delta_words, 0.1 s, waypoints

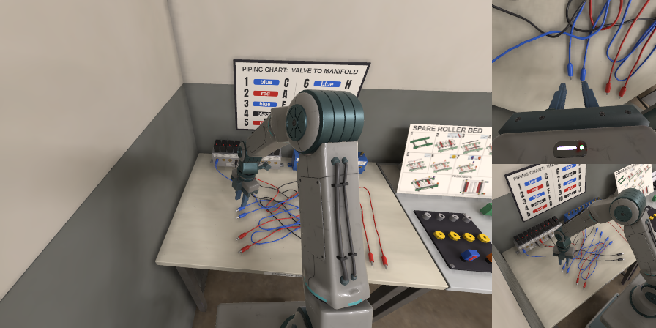R -20 633 501, -16 98 -11, 58 0 -81, 30. Base. Camera 706, 0 66 75, 100 0 0

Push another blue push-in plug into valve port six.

R right 2 down 5 near 3 tipaway 0 B500500500
